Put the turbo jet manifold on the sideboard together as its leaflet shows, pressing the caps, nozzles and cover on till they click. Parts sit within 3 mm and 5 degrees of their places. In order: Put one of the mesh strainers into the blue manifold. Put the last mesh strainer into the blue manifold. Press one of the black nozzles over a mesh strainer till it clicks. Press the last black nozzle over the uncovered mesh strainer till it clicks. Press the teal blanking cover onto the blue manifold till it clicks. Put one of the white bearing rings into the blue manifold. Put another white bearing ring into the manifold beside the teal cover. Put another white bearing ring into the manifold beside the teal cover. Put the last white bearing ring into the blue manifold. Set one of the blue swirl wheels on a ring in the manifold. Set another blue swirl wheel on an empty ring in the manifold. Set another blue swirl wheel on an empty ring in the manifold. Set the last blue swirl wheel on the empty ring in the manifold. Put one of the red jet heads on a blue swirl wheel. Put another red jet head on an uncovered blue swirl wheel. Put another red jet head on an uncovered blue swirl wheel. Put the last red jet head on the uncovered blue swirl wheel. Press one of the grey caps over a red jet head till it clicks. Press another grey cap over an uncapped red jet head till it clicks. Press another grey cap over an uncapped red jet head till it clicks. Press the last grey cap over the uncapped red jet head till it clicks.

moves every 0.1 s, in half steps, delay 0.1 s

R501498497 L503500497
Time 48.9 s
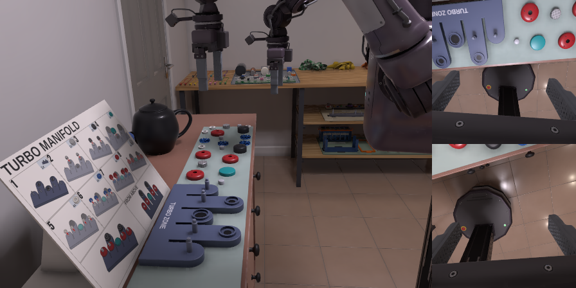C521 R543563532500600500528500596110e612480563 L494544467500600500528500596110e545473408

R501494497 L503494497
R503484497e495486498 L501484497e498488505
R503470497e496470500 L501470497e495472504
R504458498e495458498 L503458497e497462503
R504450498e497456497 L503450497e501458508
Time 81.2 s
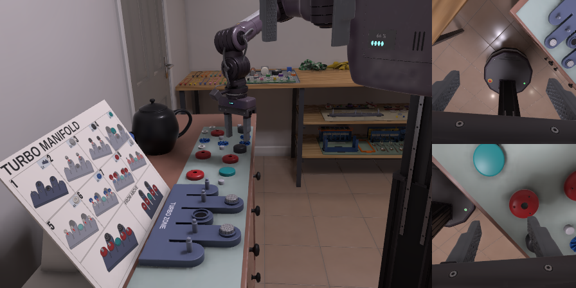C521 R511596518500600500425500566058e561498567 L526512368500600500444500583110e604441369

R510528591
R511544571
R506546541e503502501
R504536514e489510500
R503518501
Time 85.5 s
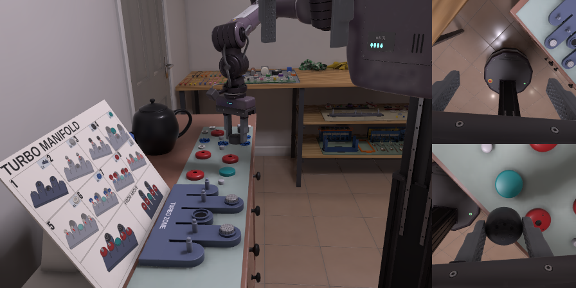C521 R508592493500600500425500566045e534501558 L526512367500600500444500583110e605441369

R491498391
R490498389e401520410
R492498390e412514400
R492498390e422502392
R495500391e432484390
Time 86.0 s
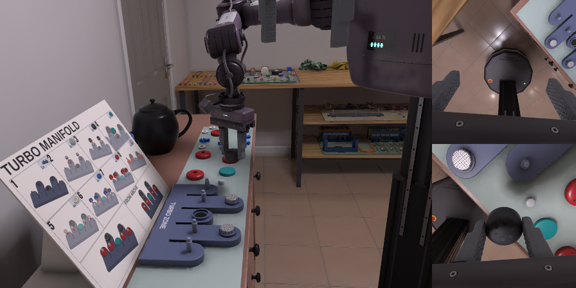C521 R505592465500600500425500566045e512506539 L526512367500600500443500583110e605441369

R493496392e443468385
R493496392e458460381
R492498390e468464379
R491498391e480480382
R491498393e491482387
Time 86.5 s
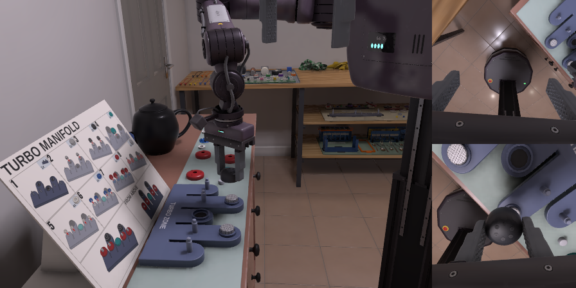C521 R502592435500600500425500566045e498498507 L526512367500600500443500582110e605441369

R493500403e500486398
R494498414e506498411
R498500438e507504434
R501502461
R500502485
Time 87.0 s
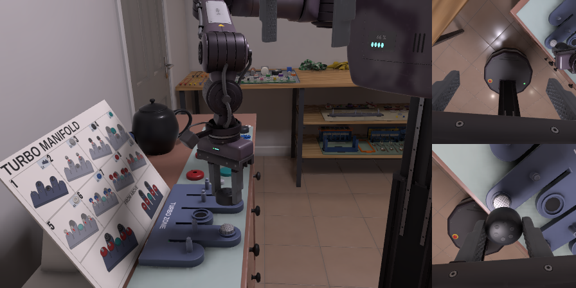C521 R500593412500600500425500566045e498495482 L526512367500600500443500583110e605441369

R501498497
hold
hold
hold
hold
R501500502
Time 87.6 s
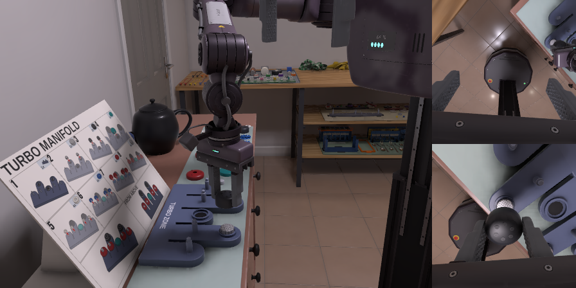C521 R500593411500600500425500566045e498496480 L526512367500600500443500583110e605441369

hold
hold
hold
hold
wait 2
R503524501
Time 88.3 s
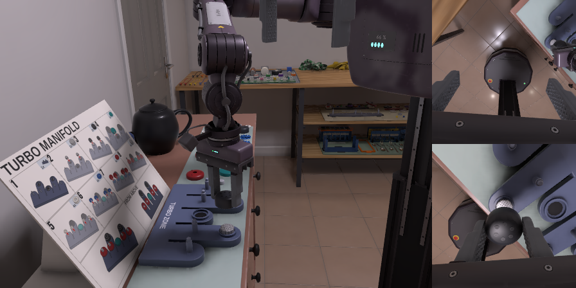C521 R500593411500600500425500566045e498496480 L526512367500600500444500583110e605441369

R503550501
R503558503
R503550501
R503538501
R504528500
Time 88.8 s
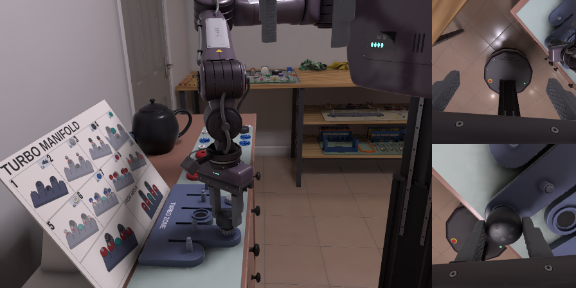C521 R500606411500600500425500566045e498502478 L526512367500600500443500583110e605441369

R503518501
R503512501
R503512501
R503514501e503502486
Re502502490
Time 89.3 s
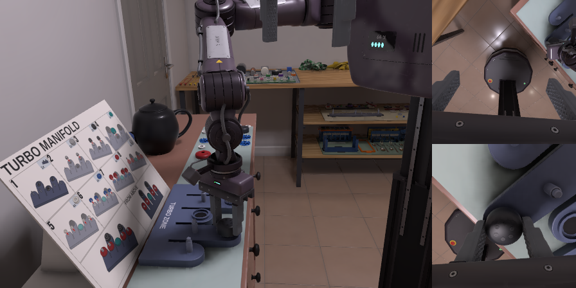C521 R500610411499600500425500566045e499505476 L527512367500600500443500583110e605441369

hold
hold
hold
R503518501
R503524501
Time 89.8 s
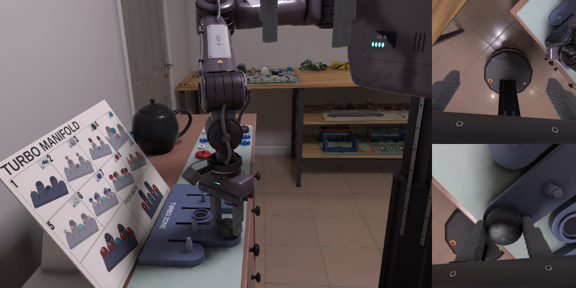C521 R500610411500600500425500566045e499505476 L527512367500600500443500583110e604441369

R503526501
R503528501
R503528501
hold
hold
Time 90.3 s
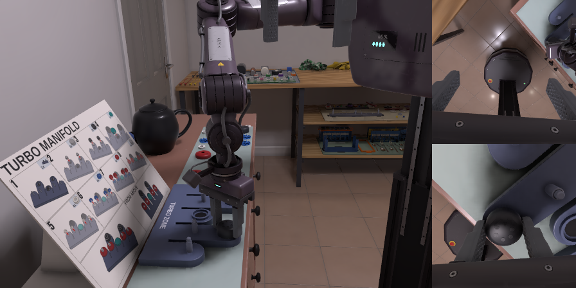C521 R500611411499600500425500566045e499506476 L527512368500600500443500583110e604441369

hold
R503512501
R503504501
R503502501
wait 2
R503502501500500500510
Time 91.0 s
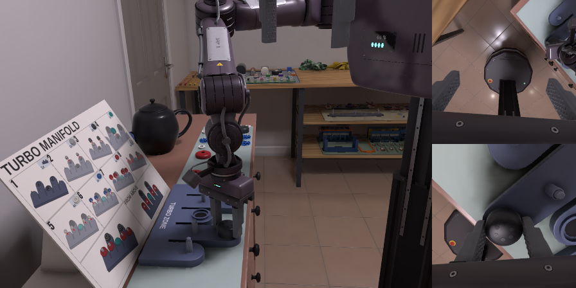C521 R500611411500600500425500566045e499506476 L526512367500600500443500582110e605441369

R503502501500500500509
hold
hold
hold
hold
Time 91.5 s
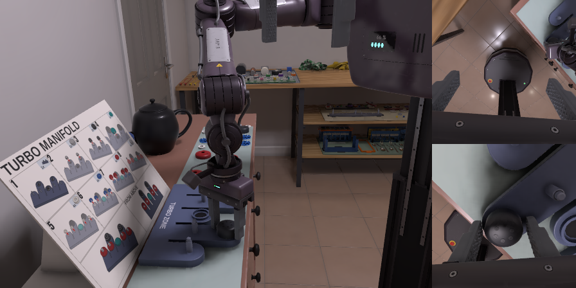C521 R500612411500600500425500566055e499506476 L526512367500600500443500583110e605441369

R503480503
R503450503
R504432524
R508434560e491460565
R512452590e493466586 Le492504506
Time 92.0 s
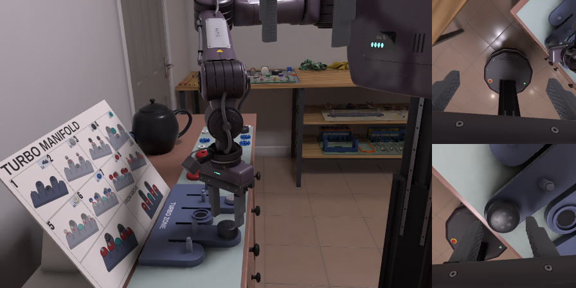C521 R500601415500600500425500566054e497499485 L526512367500600500443500583110e605441369

R513472607
R512488610
R515498611
R514500609502500499503
R513500607e531502604
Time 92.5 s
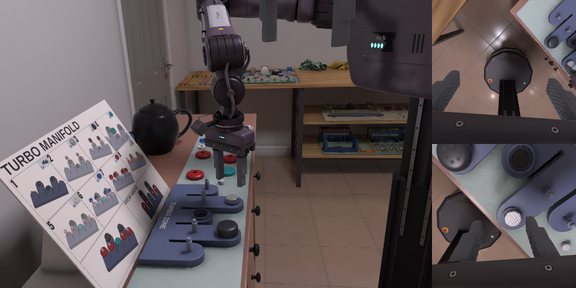C521 R503596441500600499425500566054e499497509 L526512368500600500443500583110e605441370

R514500609e543504606
R514498609
R516498609
R514500609
R514500609
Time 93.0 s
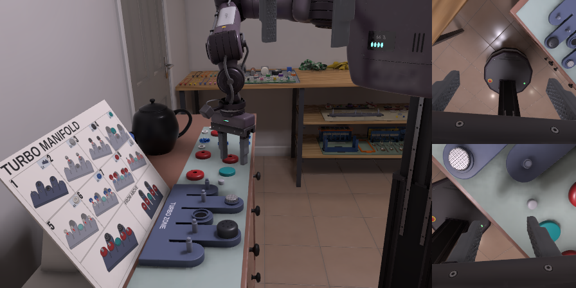C521 R506596472500600500424500565057e513500540 L526512367500600500443500582110e605441369

R516500609
R515498607500500500500e614520573
R516498609e610496555
R515500611e603472543
R514500609e594458527
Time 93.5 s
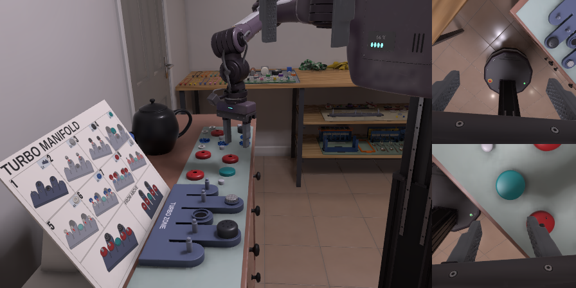C521 R510596502500600499424501565057e545505563 L526512368500600500443500583110e605441369

R512498610e588464517
R512498610
R514498609
R514498609
R514498609e554490499
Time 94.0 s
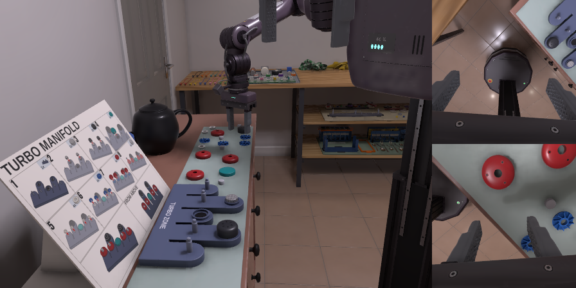C521 R513596536500600499424501565057e574494568 L526512368500600500443500582110e604441370

R514498609
R516500609
R514500609
R514502609
R514508609e500500500
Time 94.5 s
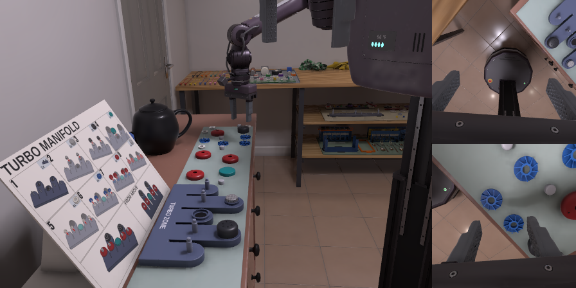C521 R516596566500600499424501565057e582491567 L526512367500600500443500582110e604441369

R514520599
R511538582
R509546557
R505542526
R502528506
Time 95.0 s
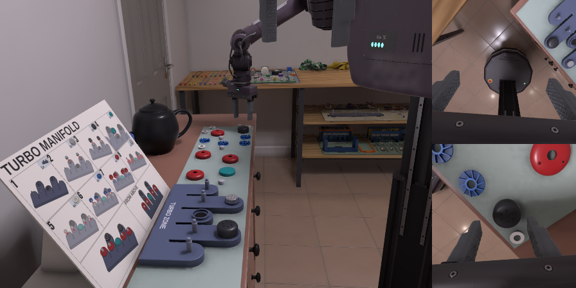C521 R519605589500600499424501565057e577495568 L526512368500600500443500583110e604441369

hold
hold
hold
hold
hold
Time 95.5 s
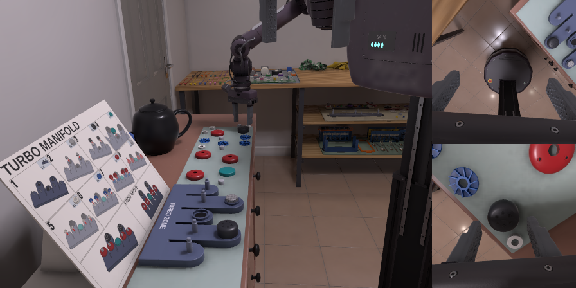C521 R519608589500600500424500565057e576495568 L526512367500600500443500582110e604441369

R502520499
R502538499
R502536499
R502524499
R504510498
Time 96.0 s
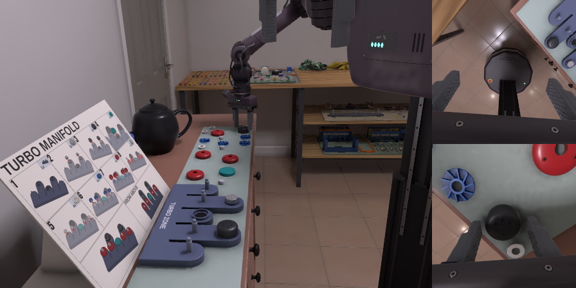C521 R519615589500600500424501565057e573498568 L526512367500600500443500582110e604441369

hold
hold
R504498498501500502460
R502500499501500502460
R502500499500500500460
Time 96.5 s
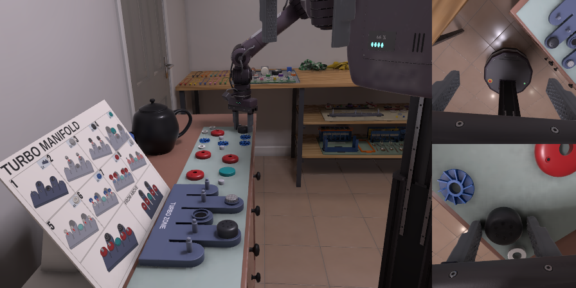C521 R519616589500600500424500565057e574499568 L526512367500600500443500582110e604441369

hold
R504498500500500500460
R504498500500500500490
R504498498500500500490
R502498499500500500490
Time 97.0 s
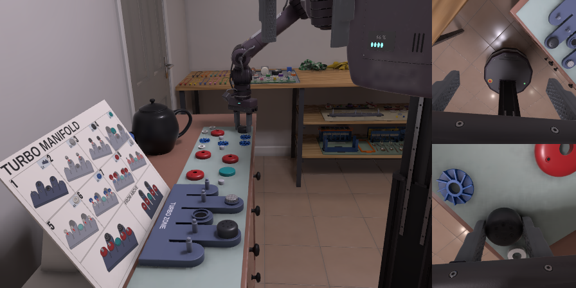C521 R519616589500600500424500565044e574499568 L526512367500600500443500582110e604441369

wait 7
R504498498
hold
hold
R504468498e513492499
R502436495e525478498
R502416480e531468496
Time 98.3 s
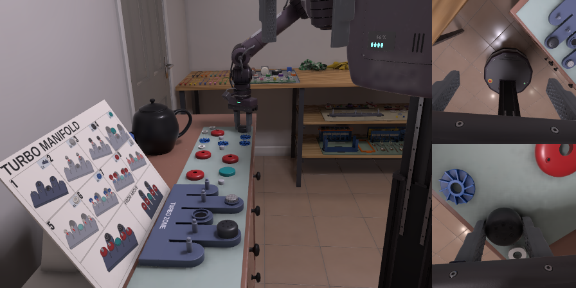C521 R519611588500600500424500565044e577496568 L526512368500600500443500583110e604441369

R500412459
R496428434
R493450412
R492474399
R490490395
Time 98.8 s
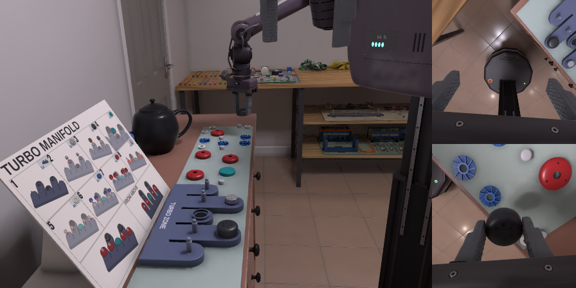C521 R517594575500600500424500565044e583490566 L527512367500600500443500582110e604441369

R490496395e484514504
R492498395e476520506
R491498393e461518506
R491498393e450516506
R492498395e438514502
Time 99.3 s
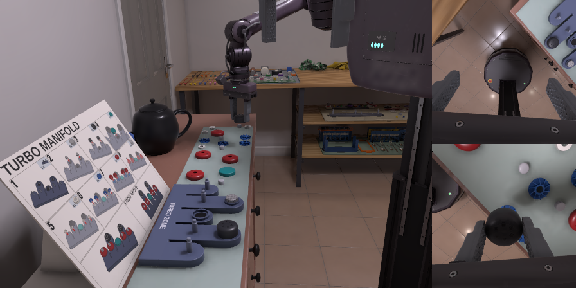C521 R514592546500600500424500565044e578493567 L526512367500600500443500583110e604441369

R490498395e420498497
R492500395
R494500394
R492498395
R492498395
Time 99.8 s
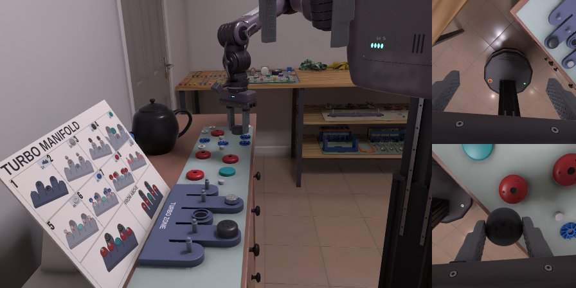C521 R511593517500600500424500565044e558495566 L526512367500600500443500583110e604441370

R490498395
R492498395
R492498395
R492498395
R492498395e403518415
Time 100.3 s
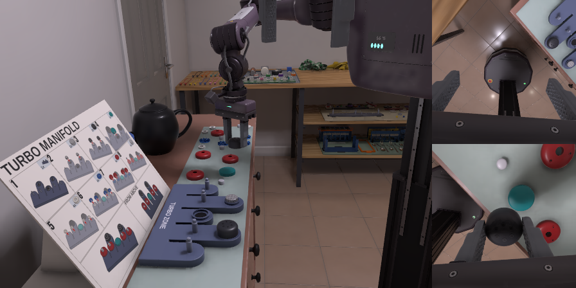C521 R508593487500600500424500565044e528503554 L526512367500600500443500583110e605441370

R492498395
R490498394
R495500396e433496398
R494498405e445478397
R494498420e459472409
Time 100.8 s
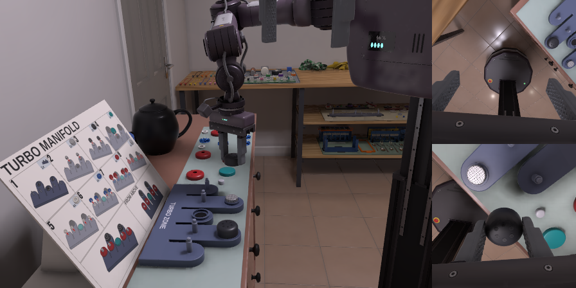C521 R505593458500600500424500565044e506506529 L526512367500600500443500583110e605441369

R499502442e476474432 Le494502501
R500502463e487482453
R499498483e494486475
R501498497e498496490
hold
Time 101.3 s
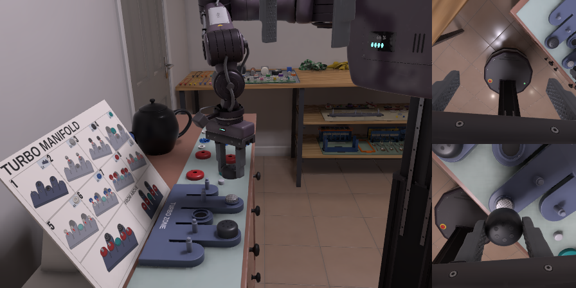C521 R503593444500600500424500565044e499499513 L526512367500600500443500582110e605441369

hold
hold
R504498498
hold
hold
